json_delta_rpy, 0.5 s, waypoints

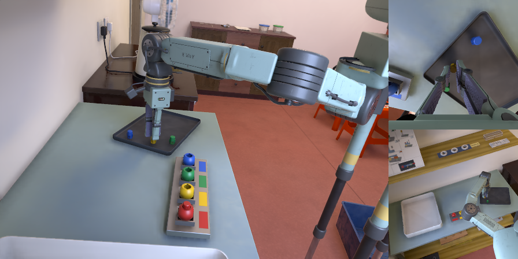R 762 79 39, 0 0 -100, 53 -85 0, 13. Camera 579 837 440, 8 -90 -44, -98 -14 11

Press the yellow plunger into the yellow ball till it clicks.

{"arm": {"position": {"x": -9.5, "y": 17.2, "z": 42.8}, "rotation": {"roll": -0.2, "pitch": 0.2, "yaw": 0.1}, "grip": 0.00}}
